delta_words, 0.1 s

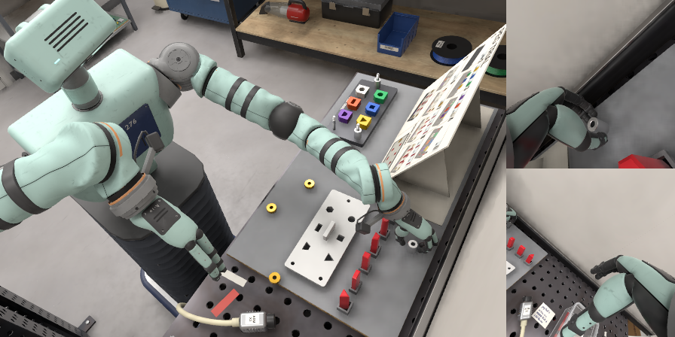R -175 499 254, 0 100 0, 76 0 -65, 81, tips 13 -10 103, 18 89 104, 3 89 105. L 210 826 394, 0 100 1, -90 0 43, 26, tips 13 -20 104, 18 -59 105, 3 -59 105. Base. Camera 866, -14 78 62, 98 18 0

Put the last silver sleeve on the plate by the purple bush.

R right 0 L right 0 close 3t500497500i500501500m500501500 B500500500
